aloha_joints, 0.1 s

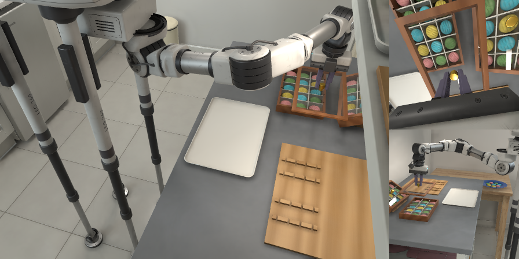R joints 25 105 -91 87 -75 90 -28, 772 184 133, 1 0 -100, 100 0 1, 19. Torso joints 636. Base. Camera 646 -758 758, -24 68 -69, 95 31 -2
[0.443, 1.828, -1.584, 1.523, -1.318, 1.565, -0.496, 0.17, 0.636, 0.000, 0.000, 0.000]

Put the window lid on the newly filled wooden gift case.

[0.348, 1.826, -1.596, 1.533, -1.318, 1.550, -0.395, 0.00, 0.636, 0.000, 0.000, 0.000]
